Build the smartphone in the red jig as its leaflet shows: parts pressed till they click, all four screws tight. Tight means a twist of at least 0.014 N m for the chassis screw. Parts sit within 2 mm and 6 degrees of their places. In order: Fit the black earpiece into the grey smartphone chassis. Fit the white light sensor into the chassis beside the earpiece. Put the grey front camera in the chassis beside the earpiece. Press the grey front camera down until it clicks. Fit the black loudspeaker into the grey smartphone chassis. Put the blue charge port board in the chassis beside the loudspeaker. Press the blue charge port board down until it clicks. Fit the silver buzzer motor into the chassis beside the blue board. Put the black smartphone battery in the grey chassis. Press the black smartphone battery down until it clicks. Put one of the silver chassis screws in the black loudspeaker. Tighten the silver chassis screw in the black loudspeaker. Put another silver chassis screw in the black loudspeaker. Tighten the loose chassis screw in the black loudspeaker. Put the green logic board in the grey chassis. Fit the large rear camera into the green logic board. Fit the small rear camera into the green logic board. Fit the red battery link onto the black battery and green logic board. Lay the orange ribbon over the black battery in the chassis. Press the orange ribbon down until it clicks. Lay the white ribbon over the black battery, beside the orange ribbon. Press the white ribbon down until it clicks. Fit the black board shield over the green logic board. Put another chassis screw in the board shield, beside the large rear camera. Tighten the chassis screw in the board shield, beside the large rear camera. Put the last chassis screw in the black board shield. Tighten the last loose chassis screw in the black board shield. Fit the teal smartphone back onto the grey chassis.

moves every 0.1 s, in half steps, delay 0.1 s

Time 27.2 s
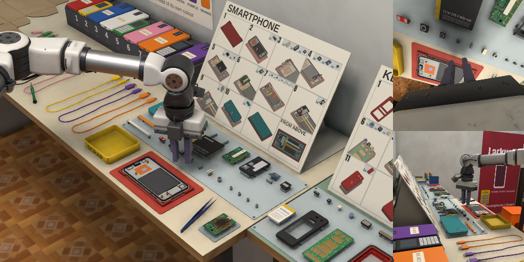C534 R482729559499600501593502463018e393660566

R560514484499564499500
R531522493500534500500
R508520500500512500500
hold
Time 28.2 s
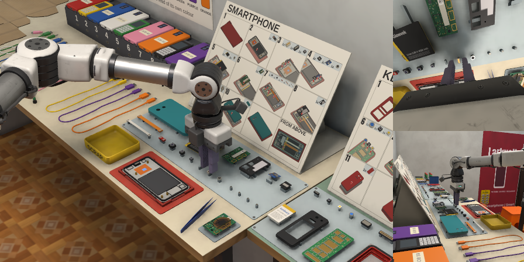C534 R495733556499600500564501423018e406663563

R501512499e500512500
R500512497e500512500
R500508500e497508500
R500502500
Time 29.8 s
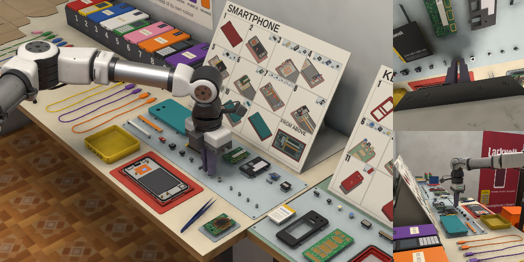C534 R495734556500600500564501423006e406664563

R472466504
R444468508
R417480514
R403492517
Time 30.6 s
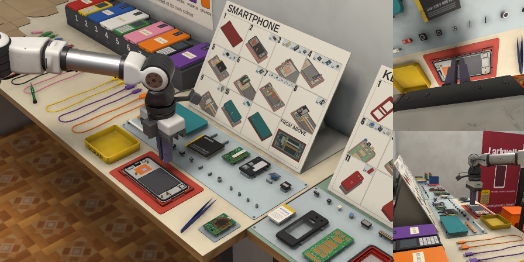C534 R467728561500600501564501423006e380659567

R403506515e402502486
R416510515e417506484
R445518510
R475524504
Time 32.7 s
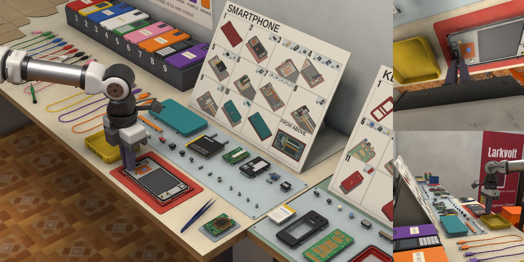C534 R447735564500600501564501424006e359662564

R500500500499500501505
hold
hold
hold
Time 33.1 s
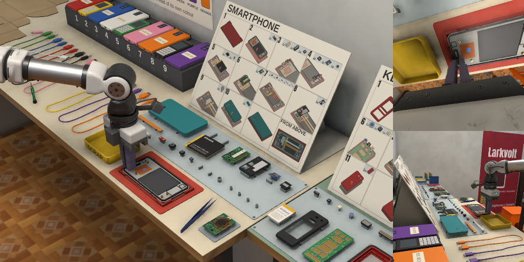C534 R447735564499600500564501424007e359662564

R501498499
R501496499
R500492500
R500482500
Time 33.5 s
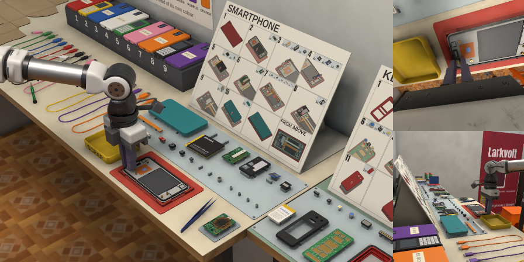C534 R447735564499600500564501424011e359662564

R500474500
R500480500
hold
hold
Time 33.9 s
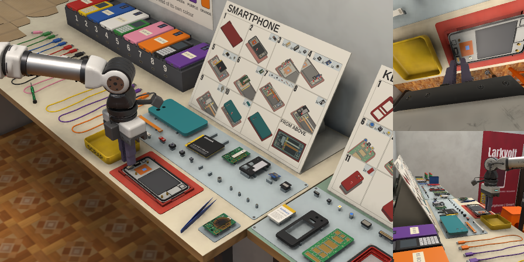C534 R447731563499600500564501423011e359659564

R500500500
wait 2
R509494502500490500506
R520488505500476500500
R544488508501446499500
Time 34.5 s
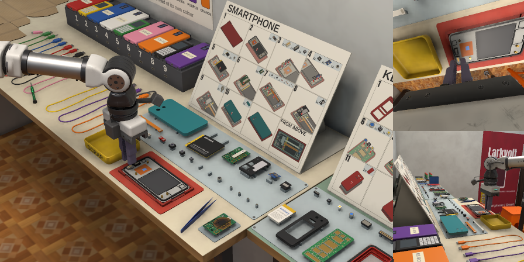C534 R448730564499600500568501426011e359659564

R566496511501420499500
R583500513500402500500
R587500514500394500500e583512510
R589500516501392499500
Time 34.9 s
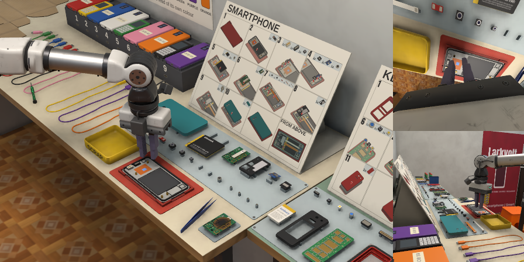C534 R462729566499600500596501473017e370659566

R587500514501392499500
R586500513500396497500
R577504513500406497500
R553514510501434499500
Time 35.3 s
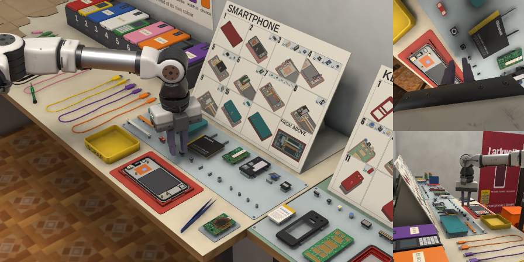C534 R479729569500600500589501545017e388661566

R526524504501464499500
R510520501
hold
R500500500500500500500
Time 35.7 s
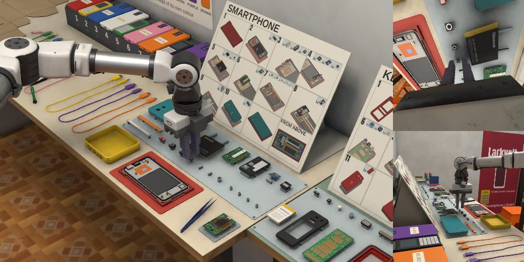C534 R484733570500600500577500564017e395663566

hold
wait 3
R497508500
R497514500
R497514500
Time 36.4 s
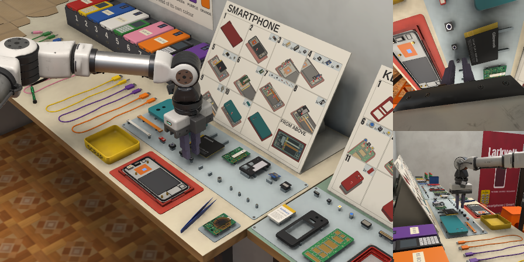C534 R484734570500600500576500564017e394664566

R500508500
hold
hold
hold
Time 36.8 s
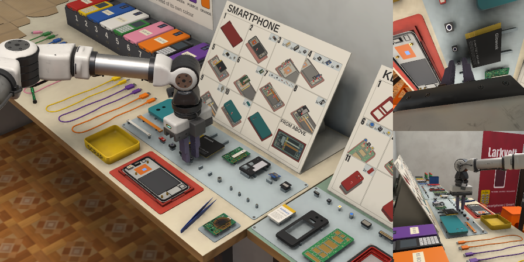C534 R484735570500600500576500564017e394664566

R500500500500500500482
hold
hold
hold
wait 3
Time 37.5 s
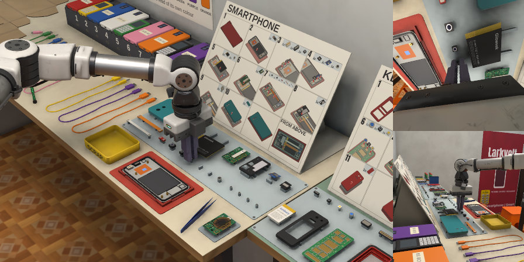C534 R484735570500600500576500564006e395664566

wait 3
R500486500
R494472500
R469464501
R439470501
R411480503
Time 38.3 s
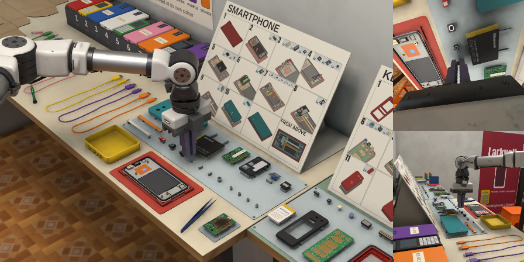C534 R482731570500600500577500564006e392662566

R398492502
R397504504
R408510503e413506491
R439520501
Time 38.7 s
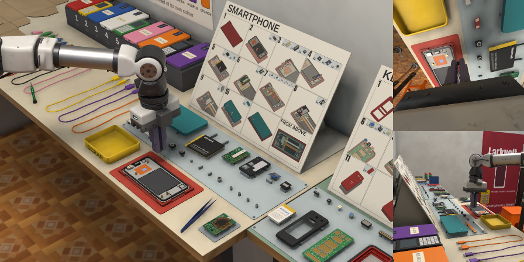C534 R463728570501600500577499564006e373659566

R473526500
R494522500
hold
hold
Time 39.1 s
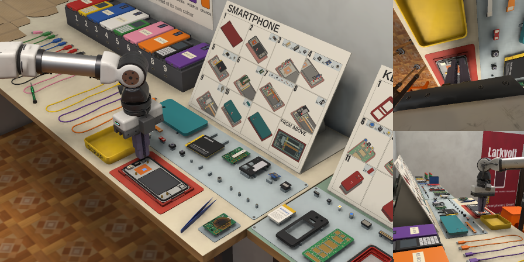C534 R455733571500600500577500564006e366662565

hold
R500500500
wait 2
R500502500500502500500
R500506500
R500510500
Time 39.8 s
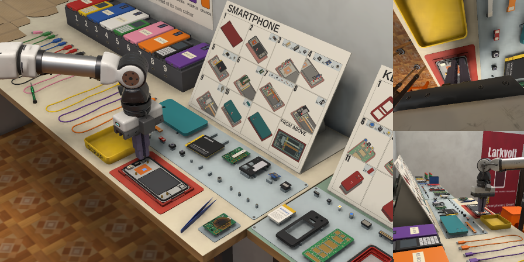C534 R455733571500600500577500564006e366662565

R500510500
R500510500
R500510500
R500508500
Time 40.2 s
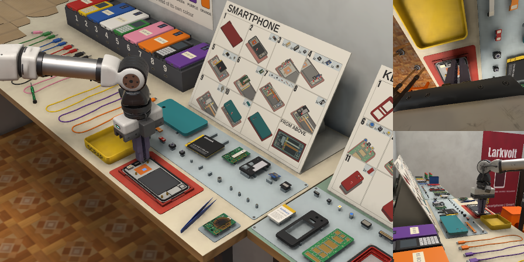C534 R455735571500600500577500564006e366663565

hold
hold
R500502500500500500510
R500502500500500500505
hold
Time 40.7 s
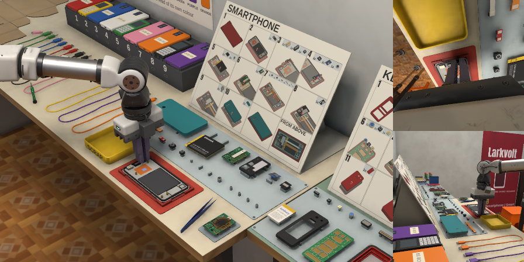C534 R455735571500600500577500564006e366663565

hold
hold
R499500499
R500492500
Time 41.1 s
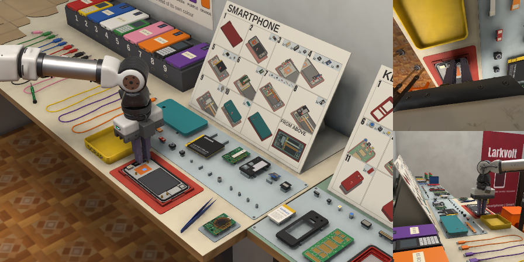C534 R455735571500600500577500564011e366663565

R500486500
R500486500
hold
hold
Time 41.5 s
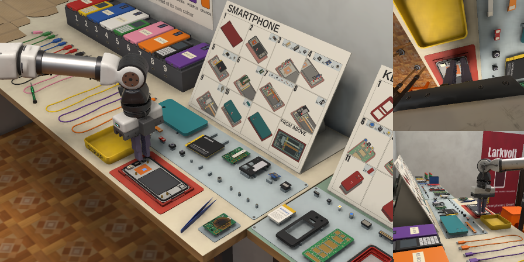C534 R455733571500600500577500564011e366662565

hold
R509502505
R515506511
R512510508
R504514504
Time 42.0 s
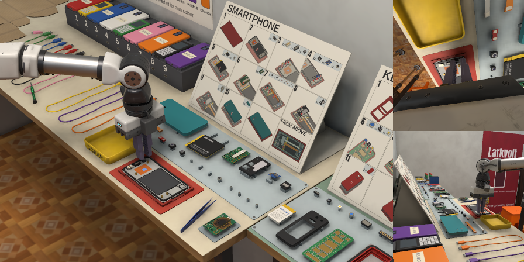C534 R456734572500600500577500564011e367662565

R500514500
R500516500
hold
hold
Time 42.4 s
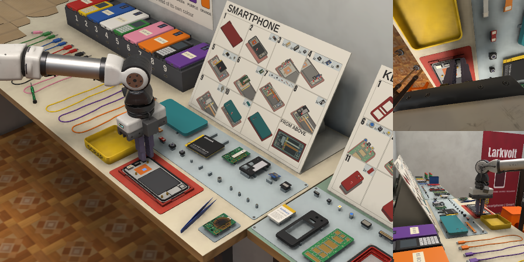C534 R457735572500600500577500564012e368663566

hold
R500506500
R499496501
R495482506
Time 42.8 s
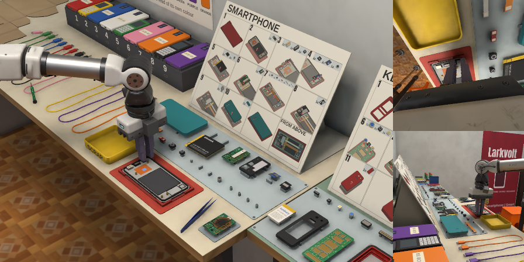C534 R457735572500600500577500564011e368663566

R492470509
R493476507
R497490503
hold
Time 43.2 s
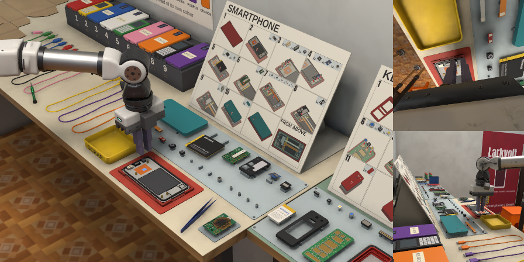C534 R456731573500600500577500564011e367661565

hold
hold
R508496497500506500517
R522492490500512500500
R550492481500526500500
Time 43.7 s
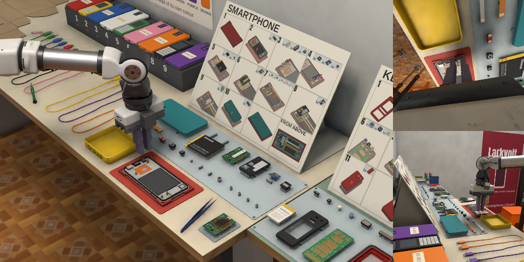C534 R456730573500600500578500563011e367660565

R574496470500540500500
R592500462500550500500
R599500460500554500500
R601500460500556500500
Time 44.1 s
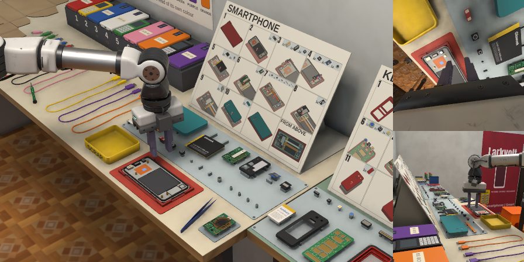C534 R469729568500600500591500542028e379660567

R603500458500556500500
R603500458501556499500
R603500458501556499500
R601500460501556499500
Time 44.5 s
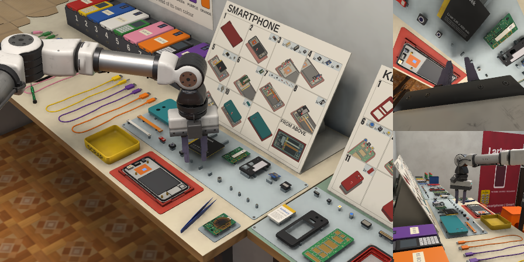C534 R490729560500600500600500504028e400661565

R600500458500556500500
R600500458500556500500
R601500460501556499500
R601500460501556499500
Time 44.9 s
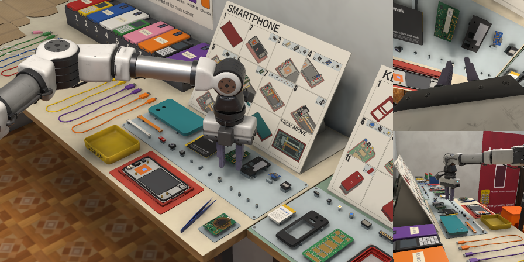C534 R512729550499600499592500461028e426663555

R601500460501554499500
R594502462501552499500
R585506466501546499500
R556514478501532499500
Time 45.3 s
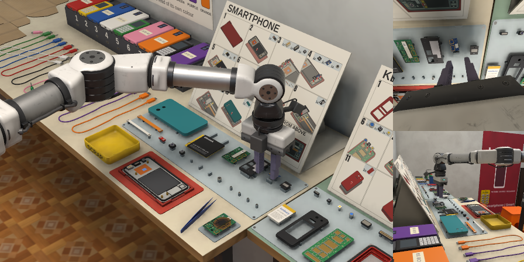C534 R530730543500600500575500433028e440664545

R529520489501516499500
hold
R503506503
hold
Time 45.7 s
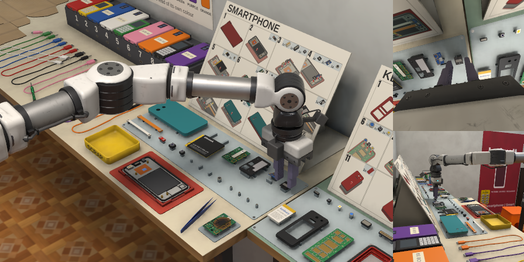C534 R538732540500600500564500423028e448666538

hold
hold
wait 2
R501508499499500501500
R501516499499498501500
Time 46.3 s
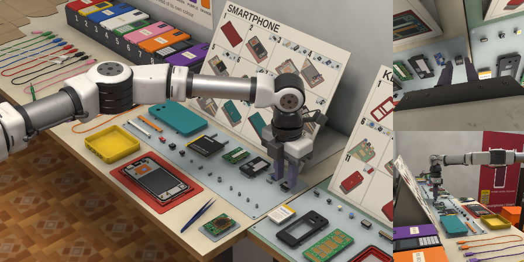C534 R538733540500600500564500423028e448666538

R500516497
R500508500
hold
hold
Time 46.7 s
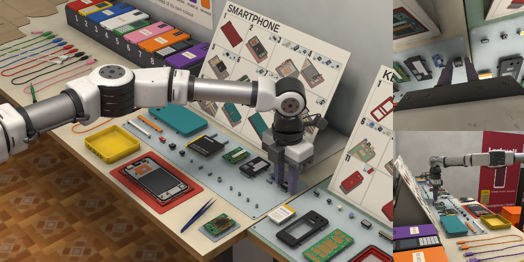C534 R538735540499600500564500424028e448667537

hold
R500500500500500500471
hold
hold
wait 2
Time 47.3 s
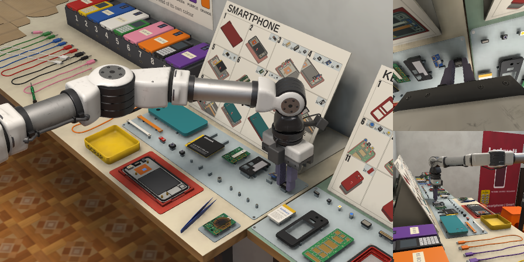C534 R538735540499600500564500424018e448667537

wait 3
R500484500
R494470500
R463464499
R428472496
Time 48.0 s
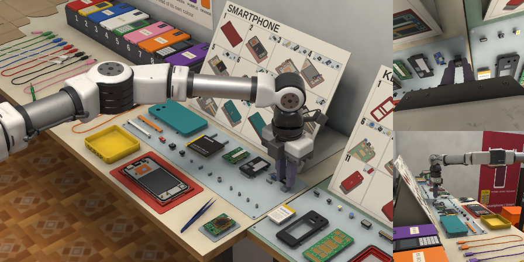C534 R537731540500600500564500424018e448666538

R398482496
R386492494e399494576
R379500493e396498567
R379502493e397498557
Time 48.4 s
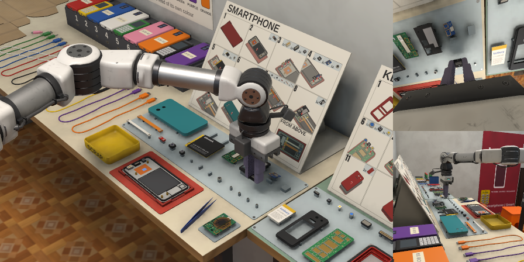C534 R514728539500600501564500423018e426662555

R379500493e395496547
R379500493
R381500494
R381500494
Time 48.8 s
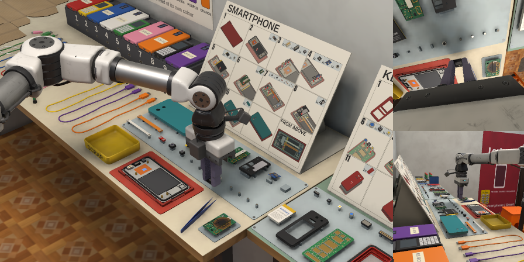C534 R490728538500600501564500424018e404661564

R385504496
R396508495
R430520496
R467526497
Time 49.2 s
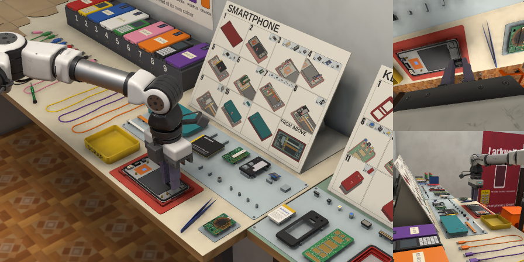C534 R472729537500600500564500423018e389660566

R491522498
hold
hold
hold
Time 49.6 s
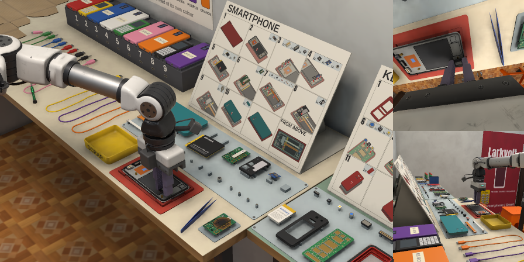C534 R469733537499600500564500423018e385662567

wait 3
R500502500500502500500
R499506499
R499512499
R499516499
R500518500
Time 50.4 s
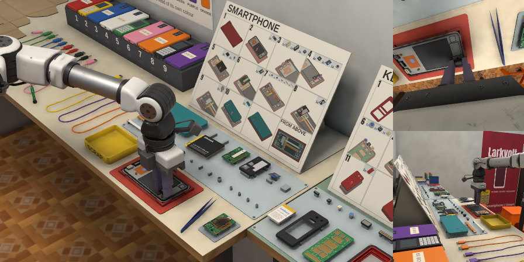C534 R469734537499600500564500423018e385663567

R500518500
R500514500
hold
hold
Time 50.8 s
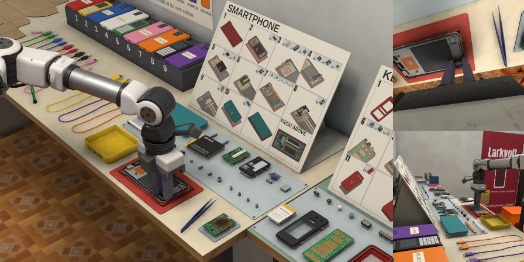C534 R469735537500600500564500423018e385663567

R500506500499500501510
R500500500500500500504
hold
hold
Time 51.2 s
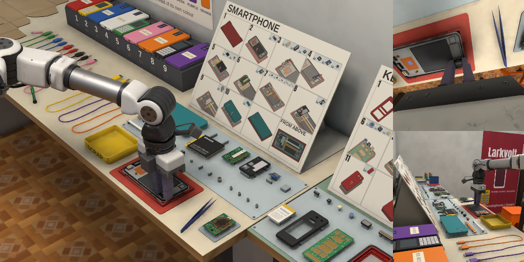C534 R469735537499600499564500423018e385663566

hold
R500498500
R500496500
R500492500
